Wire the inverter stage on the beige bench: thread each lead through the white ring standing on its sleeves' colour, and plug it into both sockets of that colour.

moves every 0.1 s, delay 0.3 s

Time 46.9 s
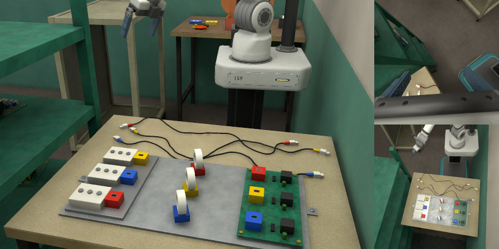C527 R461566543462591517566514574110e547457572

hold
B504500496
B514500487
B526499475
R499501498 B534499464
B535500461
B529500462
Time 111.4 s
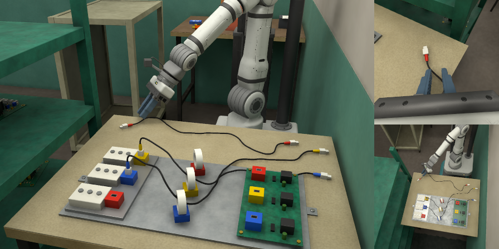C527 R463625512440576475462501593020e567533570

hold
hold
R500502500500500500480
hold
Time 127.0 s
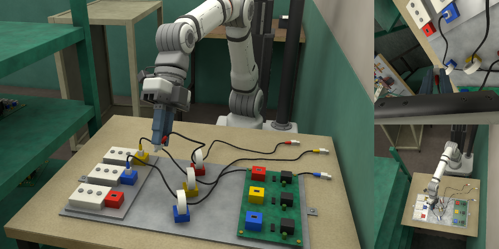C527 R486594410485582444562552559013e538543525

R481508491496515489500
R481510493496515489500
R481512495496516490500
R481513496496516490500
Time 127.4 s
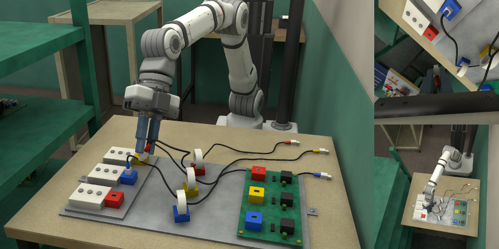C527 R478596404486581443581543541013e533547519

R482514498496515489500
R483514500497515489500
R483515502497515489500
R484516504496516489500
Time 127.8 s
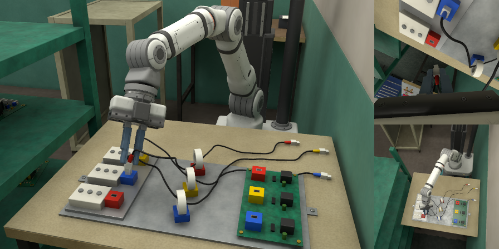C527 R470601402485580442593531519013e528551515

R485518505496515489500
R487517505497515489500
R490515504497513490500
R494513503498510492500
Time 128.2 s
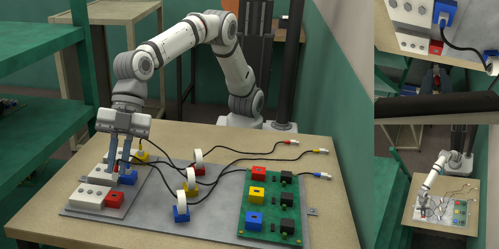C527 R463607402486580441599515497013e524554514

R497507502499506496500
R498503501
hold
hold
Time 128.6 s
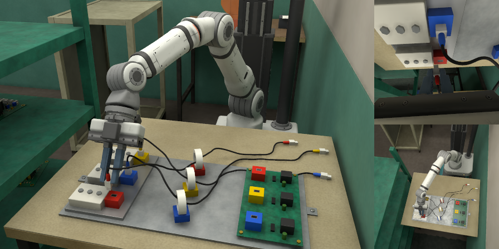C527 R459614404486579441597500477013e521555514

R503501499
R506501498500500499500
R507502497
R506503498500500499500
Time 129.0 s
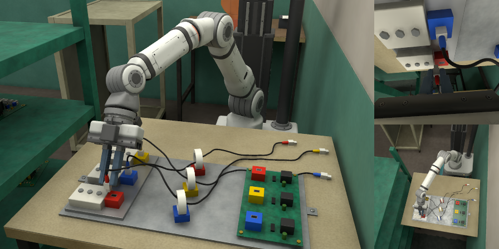C527 R459614404485579441597500476013e521555514

R505504498
R503505499
R501508500
R500511501
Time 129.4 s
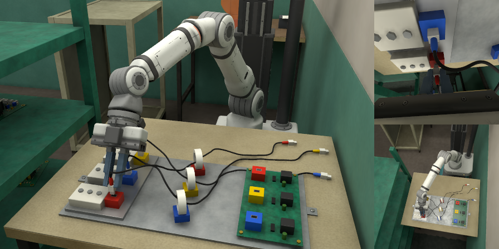C527 R461616403486580441597499476013e522555513

R500515500502500499500
R500519500504500498500
R500523499505500498500
R500525499
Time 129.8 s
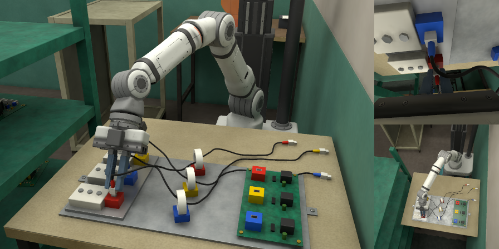C527 R462617403486578440597499476013e522554513

R500525499505500498500
hold
hold
R500515500503500499500
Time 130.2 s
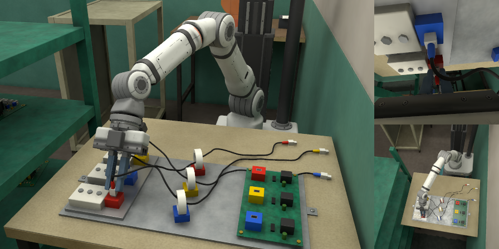C527 R462618403486579440597499476013e522555513

R500509500
R500503500502500499500
R500499501500500499500
R500497501
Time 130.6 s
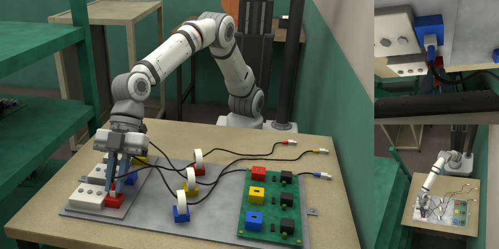C527 R462618403486579440597499476013e522555513

hold
hold
R500499501
hold
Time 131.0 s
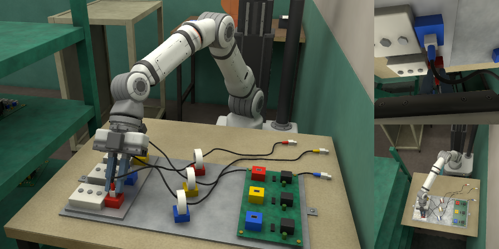C527 R462618403487579441597498476013e522555513

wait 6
R500499500500500500510
hold
hold
hold
hold
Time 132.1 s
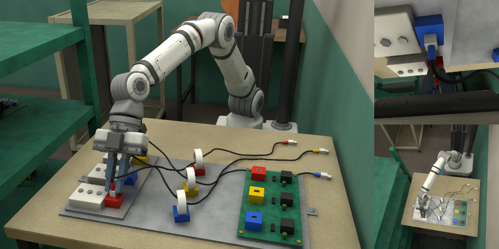C527 R461618403487579441597498476016e522555513

hold
R503485504500496500500
R507469507499491500500
R513455511499487500500
R520454513499485499500
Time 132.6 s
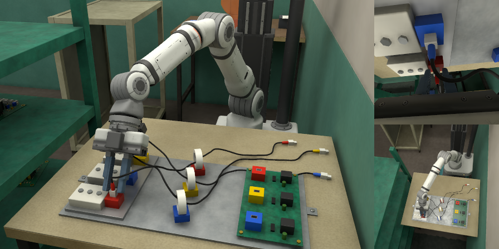C527 R462618403487579441597498476023e522555513

R530456515499484499500
R539461515498484499500
R548470515498484499500
R552478515498484499500
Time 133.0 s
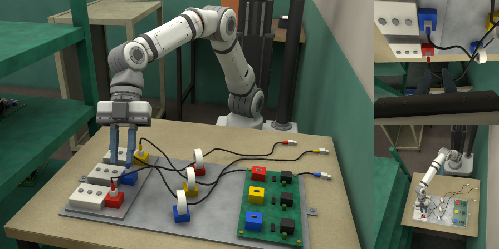C527 R468600408499578438600497495023e524551518

R556486515499483499500
R558492514499483499500
R558497514499483499500
R558501513498483499500
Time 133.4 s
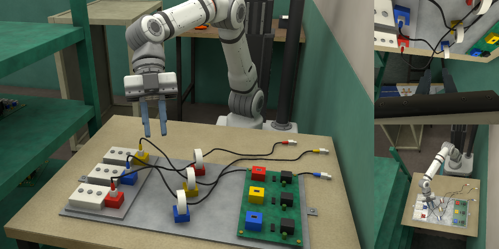C527 R488589414514577437598497517023e532544526

R558506512498484499500
R559509512499484499500
R558511512499483499500
R557514511499483499500
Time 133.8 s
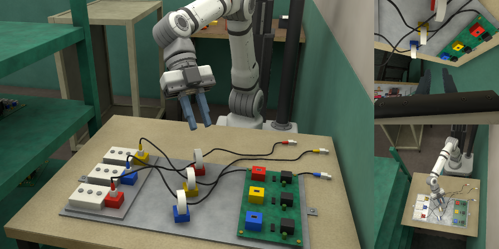C527 R512588419529575441591497541023e541539534

R556517511499484499500
R556518511499484499500
R554521510498483499500
R553523509498483499500
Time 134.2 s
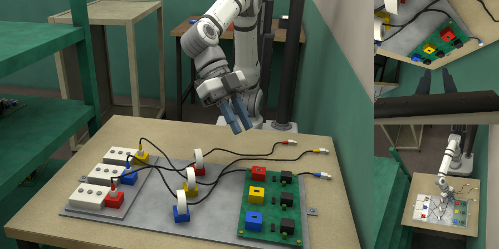C527 R536593424543574448579497561023e547537539

R552526509499484499500
R551528509499484499500
R548532508499484499500
R544533507499484499500
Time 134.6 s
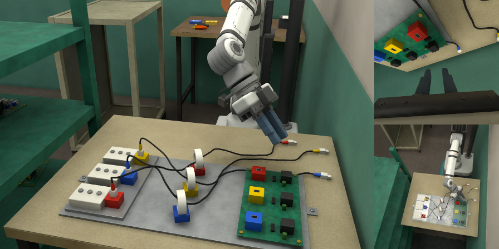C527 R562604429556572459561498579023e552536540

R536532505499486499500
R527527503499489499500
R515516502499494499500
hold
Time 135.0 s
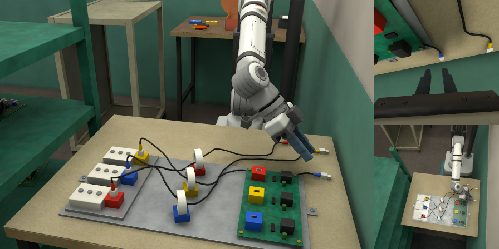C527 R580617432564571471542499591023e554538533

hold
hold
hold
hold
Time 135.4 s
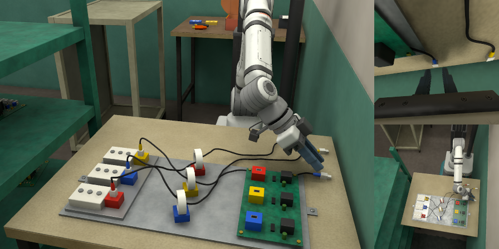C527 R584621432566570474537499593023e555539530

R502505498501498501500
R504509497501497501500
R505512497501497501500
R504512499
R504510499
R503508499
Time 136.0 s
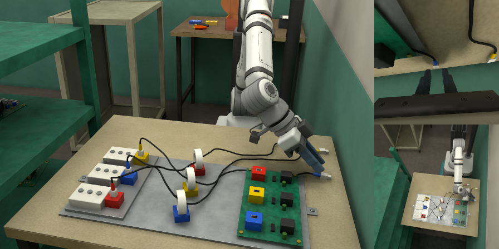C527 R584623431566571476535499594023e555539528

hold
hold
R500500500500499500500
R500500500
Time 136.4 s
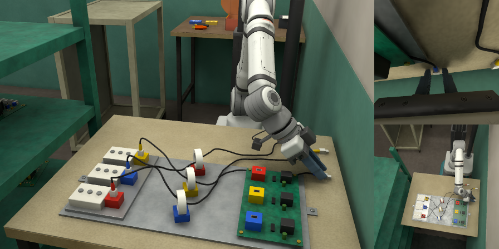C527 R586627431566571477534499594023e555540526

hold
R500500500500500500477
hold
hold
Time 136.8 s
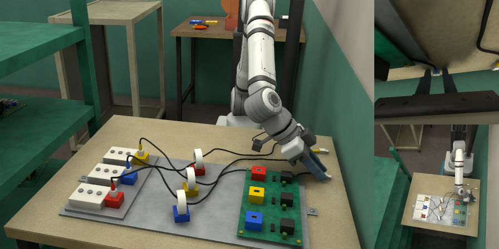C527 R586628431567571478533499594023e555541525

hold
hold
hold
hold
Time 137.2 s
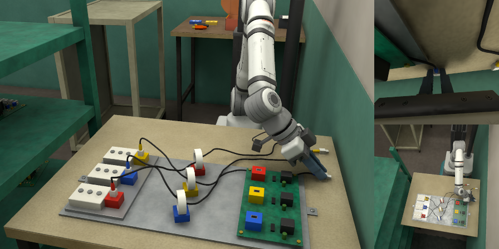C527 R586628431567571478533499594013e555541525

hold
R498493509
R495487518499499501500
R491483527497497504500
R488484532495495507500
R484486536492493509500
R480488536490491511500
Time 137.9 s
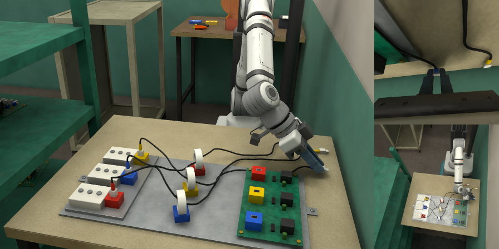C527 R585624436566572478532500595013e555539529

R476489532490489512500
R472487528490489513500
R468485523490489514500
R465483517490489514500
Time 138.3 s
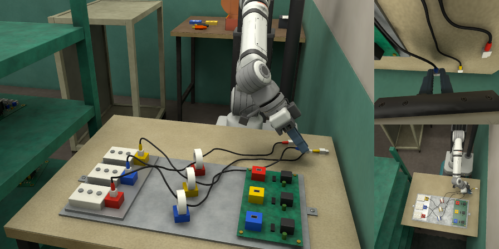C527 R578619450558577475521515597013e556534546

R463481510490489514500
R462480504490490514500
R463479498490490515500
R464479492491489515500
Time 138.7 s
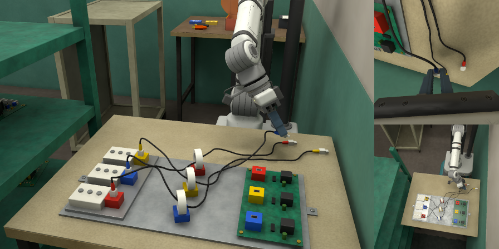C527 R564612459547583472501532595013e558533560

R467480486491489515500
R470482482491490514500
R476486481492492512500
R482490482494493510500
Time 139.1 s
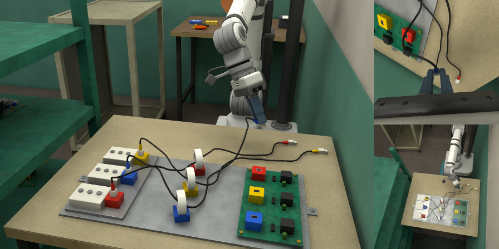C527 R549603457534588466479542588013e559533564

R490494489496496506500
hold
hold
hold
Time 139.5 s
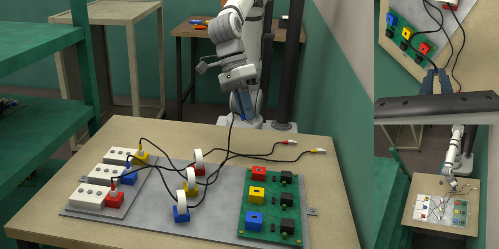C527 R540598450524589461461546580013e557533560

R500500488498497504500
R499500477496494508500
R498501466495492511500
R496499462494491513500
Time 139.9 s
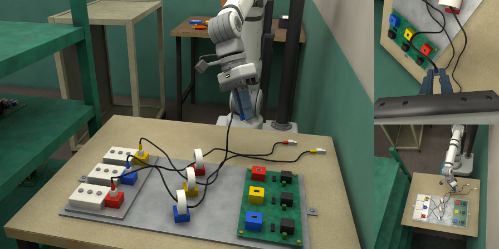C527 R539598449524588460461547579013e557533560

R493500459493490514500
R490501459493489515500
R486502460493489515500
R484503461493489515500
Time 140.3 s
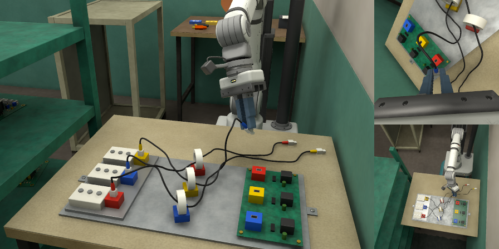C527 R538598435514589456444544570013e555533552

R483504462492490515500
R485505461492490516500
R488508461493490516500
R491510460494490516500
